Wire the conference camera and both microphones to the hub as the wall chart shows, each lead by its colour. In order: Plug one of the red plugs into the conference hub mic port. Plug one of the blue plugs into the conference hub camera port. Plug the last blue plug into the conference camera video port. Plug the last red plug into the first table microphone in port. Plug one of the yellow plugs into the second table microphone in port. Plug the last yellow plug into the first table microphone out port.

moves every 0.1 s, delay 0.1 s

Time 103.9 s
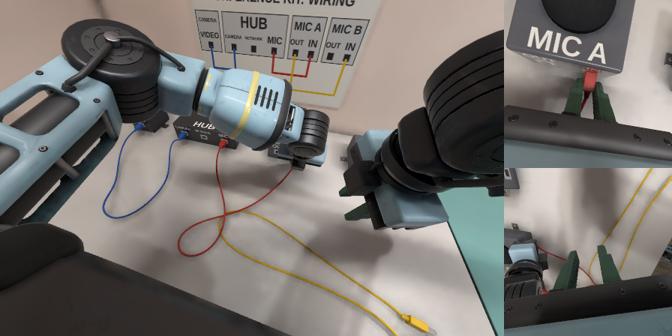C548 R540570292500597523500523403030e613530256 L535604347515587548595500470016e456527316

hold
L501500503
L500499499
L500499498
hold
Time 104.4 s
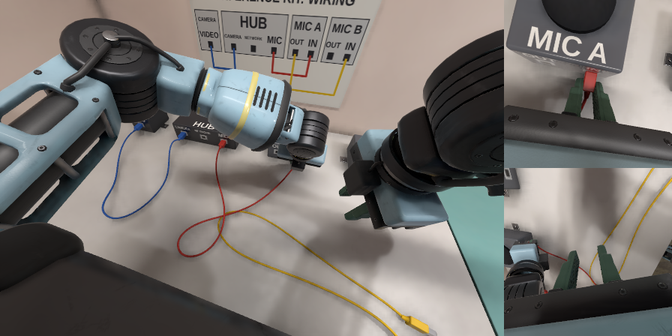C548 R540570292500597523500523403030e613530255 L535604347516586548595500470016e455527316

hold
R502502496499503500500 L500499499500500500515
R504504493497506500500 L500499500
R505506491497508500500
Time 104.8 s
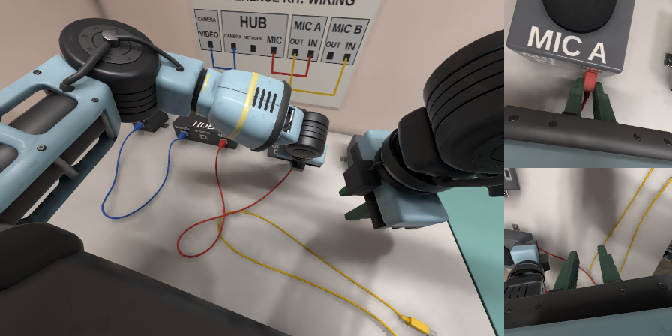C548 R541571291501598522497522402030e613531255 L535604347516586548595500470024e455527316

R506508491497508500500 L500498500
R506508490496509500500 L499490496
R507508490496510501500 L497481491
R507508490496509501500 L493474487500500499500
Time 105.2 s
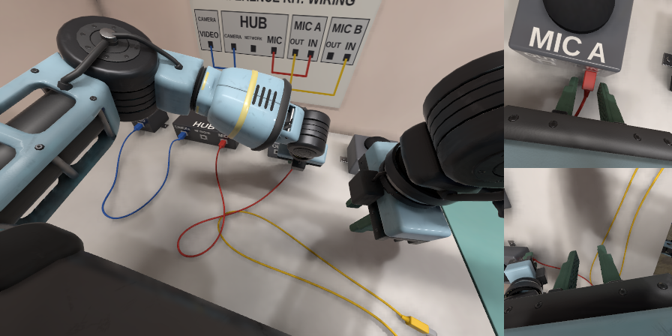C548 R543574287503599516484517403030e615532253 L535601346516586549595500470031e454524316

R506508489496509500500 L489472486499500496500
R506507489496509500500 L480477487497500491500e464483501
R506507490496509501500 L472483489495500487500
R505508491497509501500 L467485490495501485500
